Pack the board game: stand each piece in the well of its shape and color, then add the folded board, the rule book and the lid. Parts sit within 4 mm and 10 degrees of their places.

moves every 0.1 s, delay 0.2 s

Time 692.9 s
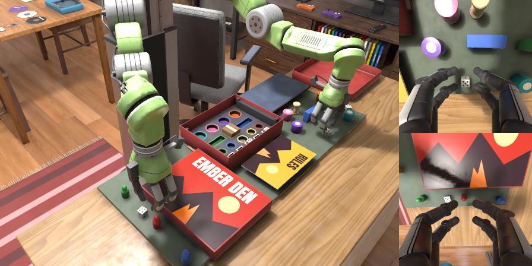C539 R476655382500600500569500428026t518479646i518521647m482521647r482479647e454615450 L606674476496600505578500563028t518522647i518478647m482478647r482522647e552608527

L498505500
L498504500
hold
hold
hold
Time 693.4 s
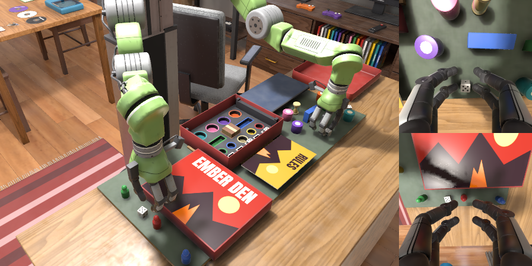C539 R476655382500600500569500428026t518479646i518521647m482521647r482479647e454615450 L606678476496600504577500564028t518522647i518478647m482478647r482522647e552609527

hold
L499500500t500496500i500503500m500503500r500497500
L500500499t500494500i500505500m500505500r500495500
Lr500495500
Lt500499500i500501500m500502500r500499500
Lt500494498i500507498m500507498r500493498
Lt500499500i500502500m500502500r500498500
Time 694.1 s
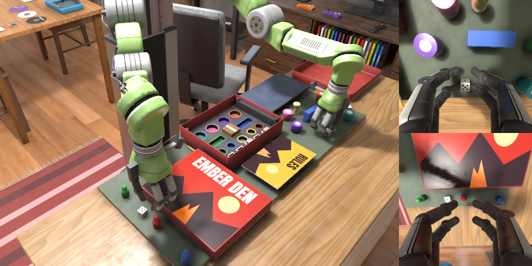C539 R476655382500600500569500428026t518479646i518521647m482521647r482479647e454615450 L606678476496600504577500564018t518516647i518482647m482482647r482518647e553608527

hold
L498499500
L497493500m500502500
L495485500t500501500
L487475498500499499500
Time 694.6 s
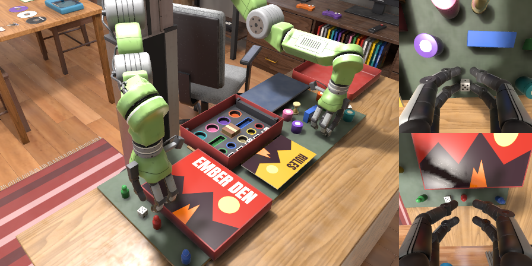C539 R476655382500600500569500428026t518479646i518521647m482521647r482479647e454615450 L606678476496600504577500564015t518515647i518484646m482483647r482517647e553609527

L476469497499499498500r500498499
L463470495498499498500m500503499
L453475493498499498500
L447482491498498498500r500498499
L444487491497498497500
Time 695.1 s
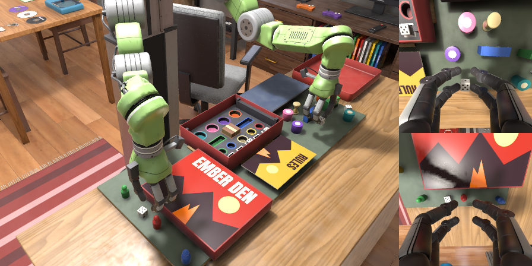C539 R476655382500600500569500428026t518479646i518521647m482521647r482479647e454615450 L595663475500600501576500565016t518516647i518484646m482483647r482517647e546612530

L443492491497498497500r500497499
L443495491497498498500
L442498491497498498500m500503499
L444502491497498497500
L451516492498499498500
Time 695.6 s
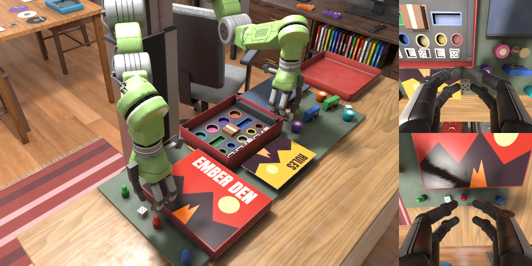C539 R476655382500600500569500428026t518479646i518521647m482521647r482479647e454615450 L566657470506600494573500568016t518516647i518484646m482483647r482517647e530619536

L462529494499499499500m500504499
L477535496499499500500r500496499
L490532498
L497521499499500500500
L499510500r500496500
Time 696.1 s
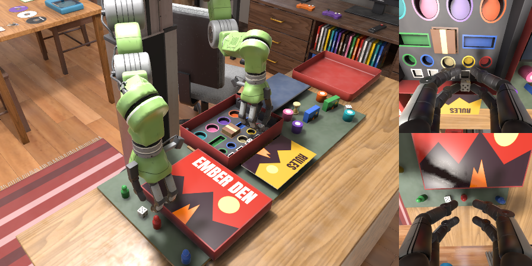C539 R476655382500600500569500428026t518479646i518521647m482521647r482479647e454615450 L547668467509599492572499570016t518516647i518484646m482484647r482517647e520625541

hold
hold
hold
Lr500495498
hold
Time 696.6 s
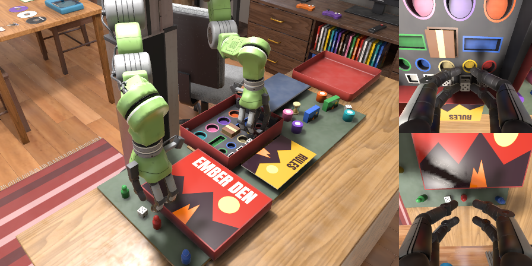C539 R476655382500600500569500428026t518479646i518521647m482521647r482479647e454615450 L547672468509599491572500570016t518516647i518484646m482484647r482517648e519627543

hold
L500501499
L500502499
Lm500505499
Lr500496498
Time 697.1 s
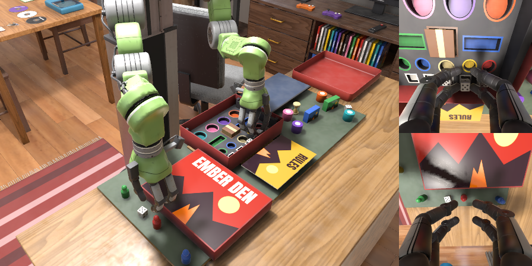C539 R476655382500600500569500428026t518479646i518521647m482521647r482479647e454615450 L547672467509599491572500570016t518516647i518484646m482483647r482516647e519627543

hold
hold
Lm500505498
hold
L499502499500500501500
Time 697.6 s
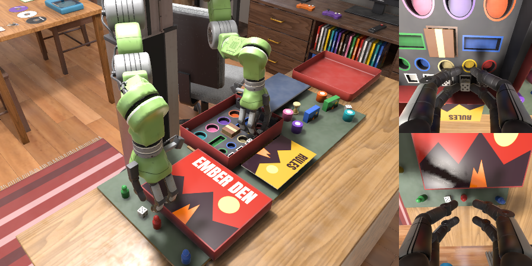C539 R476655382500600500569500428026t518479646i518521647m482521647r482479647e454615450 L547672467509599491572500570016t518516647i518484646m482484647r482516647e519627543

L499503500499501502500r500495498
L499504500499501502500
L499505500
L498504500
L497503500m500505498
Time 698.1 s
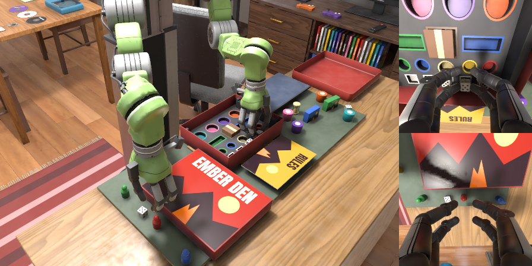C539 R476655382500600500569500428026t518479646i518521647m482521647r482479647e454615450 L547673468507599490572502569016t518516647i518484646m482484647r482516646e520627543

L498502499504500503500
L502501497510500510500r500495499
L504500495511500511500
L502500496507500507500
hold
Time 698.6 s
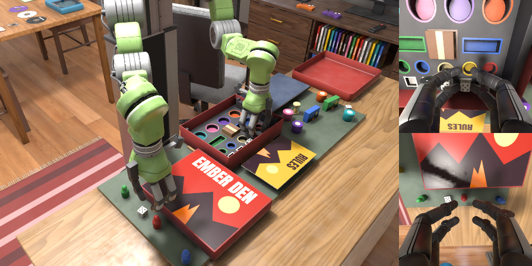C539 R476654382500600500569500428026t518479646i518521647m482521647r482479647e454615450 L547674467498600499572502569016t518516647i518484646m482484646r482517646e522625539

hold
Lr500494498
L499501499
hold
hold
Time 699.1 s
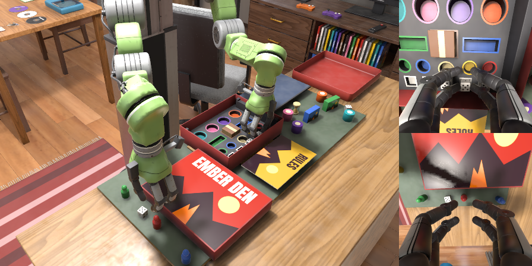C539 R476654382500600500569500428026t518479646i518521647m482521647r482479647e454615450 L547674467494600503572502569016t518516647i518484646m482484646r482516647e524623535

hold
hold
hold
hold
Lt500505500i500494500m500499499r500500499
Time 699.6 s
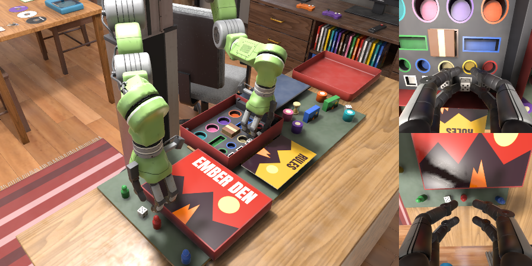C539 R476655381500600500569500428026t518479646i518521647m482521647r482479647e454615450 L547674467494600503572502569016t518516647i518484646m482484646r482516647e524622535

L498501499t500507500i500493500m500496499r500502499
Lm500495499r500504499
Lm500495499r500504499
Lm500496500r500504500
L499502499m500498501r500503501
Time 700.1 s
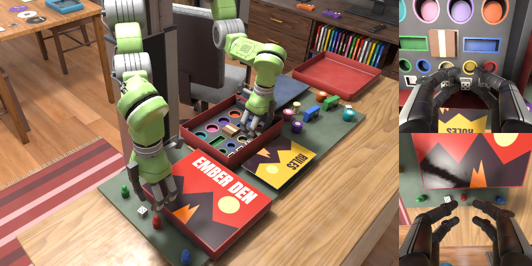C539 R476655382500600500569500428026t518479646i518521647m482521647r482479647e454615450 L547674467494600503572502569028t518523647i518478646m482480646r482519646e524622535

hold
Lr500502501
L499501499
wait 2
L503487500500499500500t500501500i500499500m500499500r500501500
L509472502500498500500
L522468506500495499500
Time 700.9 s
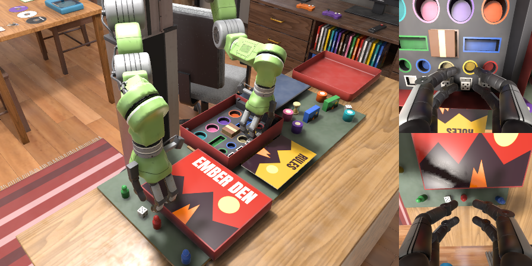C539 R476655382500600500569500428026t518479646i518521647m482521647r482479647e454615450 L547673467494600503572502569030t518523647i518477646m482477646r482523647e524622535

L536474511500492498500i500499500
L546484514500490498500
L551494515500490497500
L552503515500490497500
L548511515500490497500
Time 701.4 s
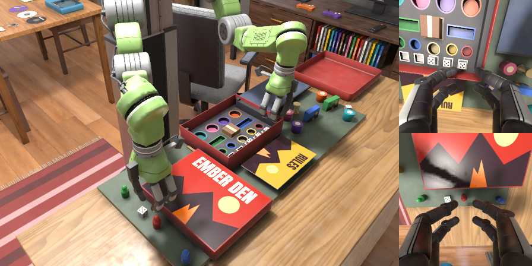C539 R476655382500600500569500428026t518479646i518521647m482521647r482479647e454615450 L565660472496600501563502578032t518524647i518476647m482476646r482524647e529619535

L535517511500492498500
L520519506500495498500
L508514502
L502507501
hold
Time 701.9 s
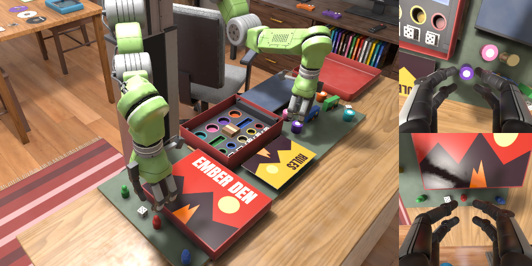C539 R476655382500600500569500428026t518479646i518521647m482521647r482479647e454615450 L584667478499600501552500586032t518524647i518476647m482476646r482524647e537619536

hold
hold
hold
L499507499
L498513499
L498515499
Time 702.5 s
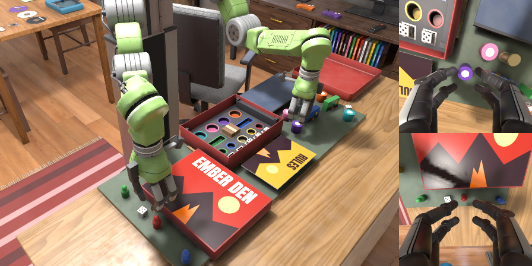C539 R476655382500600500569500428026t518479646i518521647m482521647r482479647e454615450 L585668478500600500552500586032t518524647i518476647m482476646r482524647e537620536

L499513499
L499509500
L499507500
L499505500
hold
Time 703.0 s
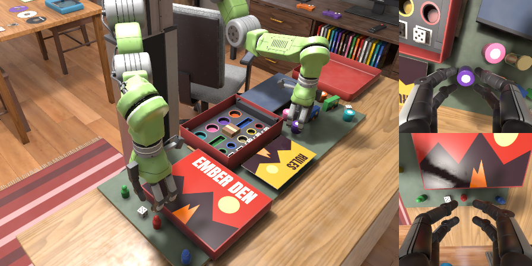C539 R476655382500600500569500428026t518479646i518521647m482521647r482479647e454615450 L584674478500600501552500586032t518524647i518476647m482476646r482524647e537621537

hold
L499501499
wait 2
Lt500496500i500503500m500502500r500497500
Lt500494500i500505500m500505500r500495500
hold
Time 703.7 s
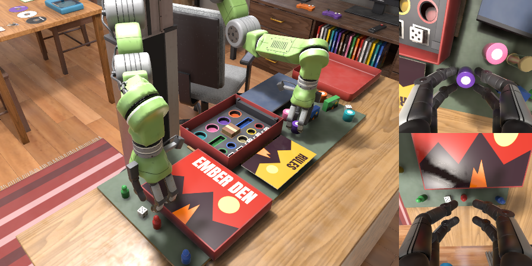C539 R476655382500600500569500428026t518479646i518521647m482521647r482479647e454615450 L585676478500600500552500586032t518524647i518476647m482476646r482524647e537621537

Lt500496500i500505500m500505500r500495500
Lt500497499i500504499m500503499r500496499
Lt500491497i500512496m500511496r500488496
Lt500498499i500502499m500502499r500498499
L498499500t500495498i500506498m500506498r500494498
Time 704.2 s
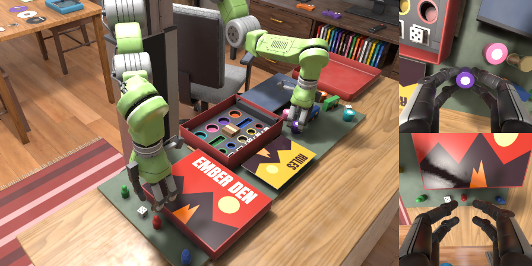C539 R476655382500600500569500428026t518479646i518521647m482521647r482479647e454615450 L585675478500600500552500586018t518517647i518482646m482482646r482517646e537621537

L498493500t500493498i500510497m500510497r500490497
L497484500t500492497i500511496r500489496
L494472500i500511496
L487464501500501500500t500495498i500508497m500507498r500492497
L474462503500503500500t499497499i500506498m500505498r500494498
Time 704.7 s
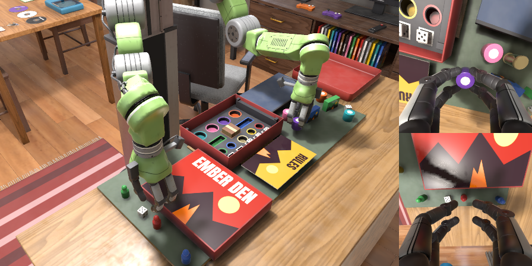C539 R476655382500600500569500428026t518479646i518521647m482521647r482479647e454615450 L584671478500600500552500586013t519514646i518485645m482485645r482515645e537621537

L461467505500505500500t499498499i500504499m500504499r500496499
Re508503506 L451479506501506500500i500503499m500503499r500497499e481492521
Re508504506 L444492507501507500500t500499499m500502499r500497499e477491526
Re508504506 L442501508501507501500i500503499e477494530
L442505507501507501500t500498500i500504499m500504499r500496499e479497530
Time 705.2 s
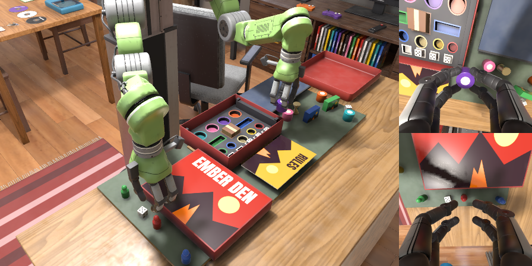C539 R476655382500600500569500428026t518479646i518521647m482521647r482479647e454615450 L567655481501600499558500582014t519515646i518484646m482485646r482515646e529618541

Re507501507 L443508507501507501500t500495499i500507498m500507498r500493498e481499530
L443511507501507501500t499494498i500509497m500509497r500491497
L445518507500507501500i500508497m500507498r500492497
L450524506500506501500t499497499i500505498m500504499r500495498
L464528504501505501500t500499500i500503499m500502500r500497499
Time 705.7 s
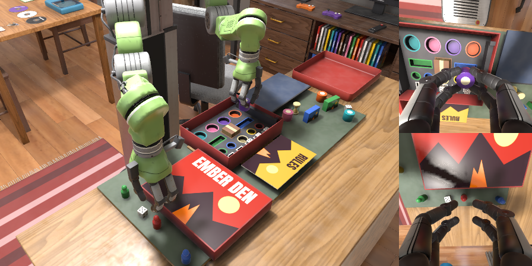C539 R476655382500600500569500428026t518479646i518521647m482521647r482479647e454615450 L537658485501600499568500574013t519514646i518485646m482485645r482515646e517617553

L479528502i500501500m500501500r500498500
L490520501500501500500t499500500i500501500r500499500
L495509500t499500500i501500500m501500500
L498503499r500500499
Lm500499500
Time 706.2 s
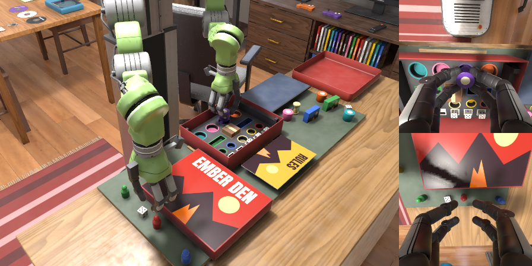C539 R476655382500600500569500428026t518479646i518521647m482521647r482479647e454615450 L523669487501600500572500569015t519515646i518484646m482484646r482516646e513623559

Lt500501500i501500500
hold
Lt500499499i500502499m500503499r500498500
L499503499500500501500t500496499i500505498m500506498r500495499
R499504498 L500506499t500495498i500507497m500508497r500493498
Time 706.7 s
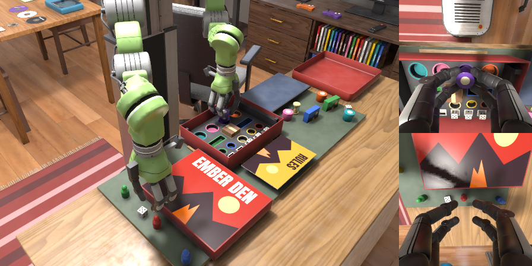C539 R476655382500600500569500428026t518479646i518521647m482521647r482479647e454615450 L523669487501600500572500569017t518516646i518483646m482483646r482516646e513624559

L500509499t500494498i500508497m500508497r500492497
L499511500t500495498i500507498
L499509499t500496499i500506499m500506498r500494498
L498507499i500505499
L499505499t500497499m500505498
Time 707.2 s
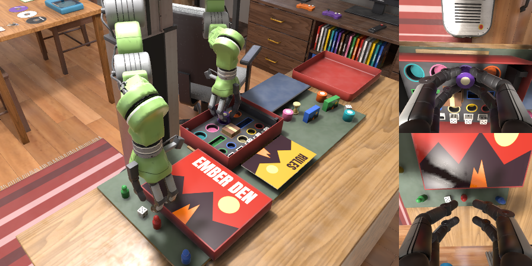C539 R476655382500600500569500428026t518479646i518521647m482521647r482479647e454615450 L524673487500600500572500569014t519515646i518485645m482484646r482515646e513625559

Li500504499m500504499r500496499
L499502499t500498499i500503499m500503499r500497499
Lt500499499i500502499m500502499r500498499
Lt500499500r500498500
hold
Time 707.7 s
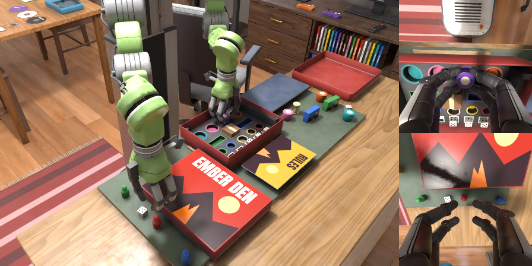C539 R476655382500600500569500428026t518479646i518521647m482521647r482479647e454615450 L524674487500600500572501569015t519515646i518484646m482484646r482516646e513625559

Lr500497499
Lt500499499i500501500m500501500r500499499
Lt500500499i500499500m500499500r500500499
Lt500501499i500498500m500498500r500501499
Lt500502500i500498500m500498500r500502500
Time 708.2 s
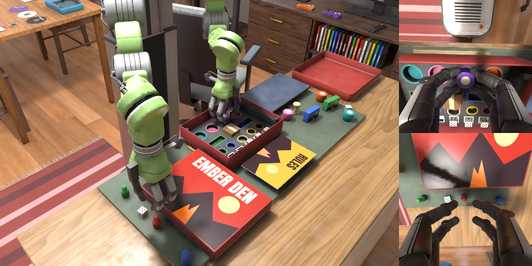C539 R476655382500600500569500428026t518479646i518521647m482521647r482479647e454615450 L524674487500600500572501569016t519516646i518484646m482484646r482516646e513625559

Lt500503500i500497500m500497500r500503500
Lt500507500i500494500m500494500r500507500
Lt500508501i500493501m500493501r500507501
hold
L499495500r500503501
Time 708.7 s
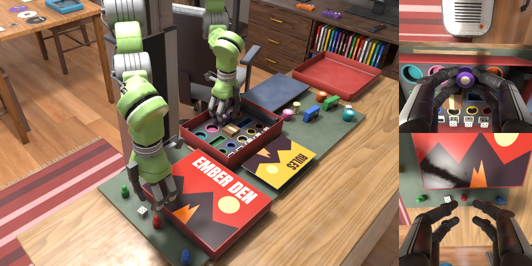C539 R476655382500600500569500428026t518479646i518521647m482521647r482479647e454615450 L524674487500600500572501569023t519519646i518480646m482480646r482519646e513625559

L501487500
L507477502r500501500
L514472506
L528475511r500501500
L540482516
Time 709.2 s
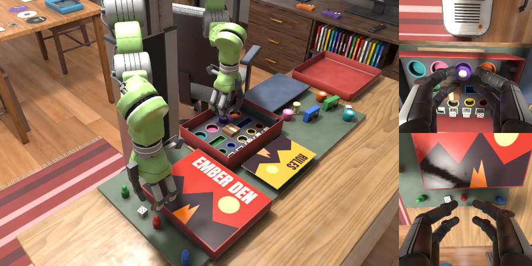C539 R476655382500600500569500428026t518479646i518521647m482521647r482479647e454615450 L526667488500600499572501569034t519525647i518475647m482475647r482525646e514623559

L547491519
L549498520
L550501520
L550501520
L550501520
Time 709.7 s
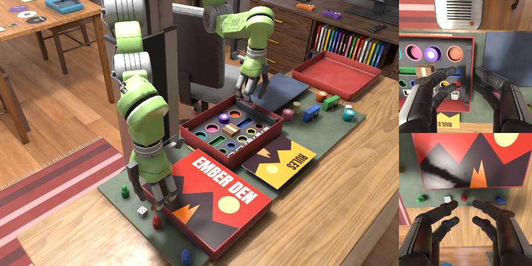C539 R476655382500600500569500428026t518479646i518521647m482521647r482479647e454615450 L549660497499600499572502569034t519525647i518475647m482475647r482526646e516619562

L550502520
L550502520
L551502520501500498500
L551503520
L550504521
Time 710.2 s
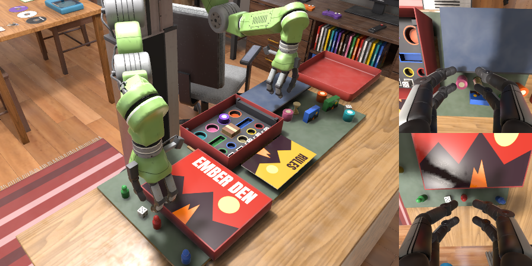C539 R476655382500600500569500428026t518479646i518521647m482521647r482479647e454615450 L576660508499600499572501569034t519525647i518475647m482475647r482526646e522618560

L550504521
L550504521
L549506520
L547509519
L537511516
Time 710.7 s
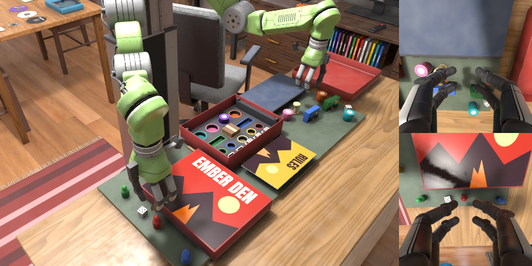C539 R476655382500600500569500428026t518479646i518521647m482521647r482479647e454615450 L603663518499600500572501569034t519525647i518475647m482475647r482526646e535616556

L526512512
L513509506
L504504502
hold
hold
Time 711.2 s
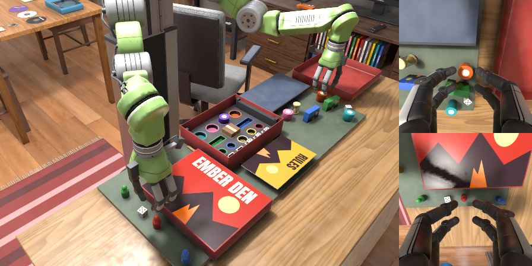C539 R476655382500600500569500428026t518479646i518521647m482521647r482479647e454615450 L619668524500600500572500569034t519525647i518475647m482475647r482526646e546614555

hold
hold
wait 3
L497499500
hold
hold
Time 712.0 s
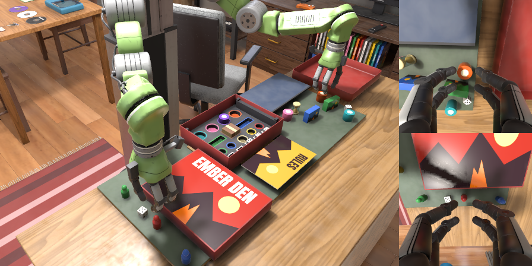C539 R476655382500600500569500428026t518479646i518521647m482521647r482479647e454615450 L619668524500600500572500569034t519525647i518475647m482475647r482526646e546614555

hold
L498507500t500499500i500501500m500501500r500498500
L497513500
L497515500
L497513500
L497510500500500500500
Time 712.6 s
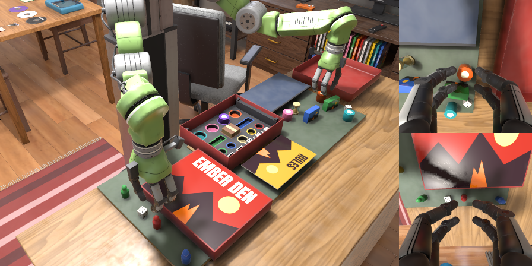C539 R476655382500600500569500428026t518479646i518521647m482521647r482479647e454615450 L619670524500600500572500569033t519525647i518475647m482475647r482524646e546615555

L497507500
L498504500
L498503500
hold
hold
